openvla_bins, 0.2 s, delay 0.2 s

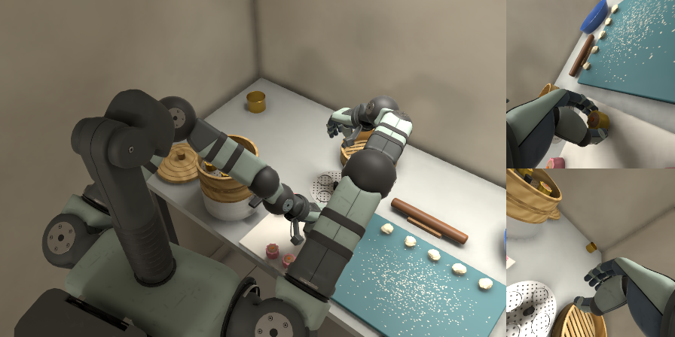R 219 -76 1258, 0 61 79, -54 -66 51, 30, tips 12 18 104, 18 60 105, 3 61 105, -11 61 102. L 161 163 1211, 7 70 71, -91 34 -24, 30, tips 13 -17 105, 20 -59 106, 5 -60 105, -8 -34 56. Base. Camera 1022, -7 -69 -72

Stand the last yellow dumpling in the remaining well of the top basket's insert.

128 128 128 128 128 128 95 128 128 128 128 128 128 128 128 128 128 128 128 128 128 128 128 128 128 39 128 126 128 127 128 127 128 126 128 128 128 128 128 128 128
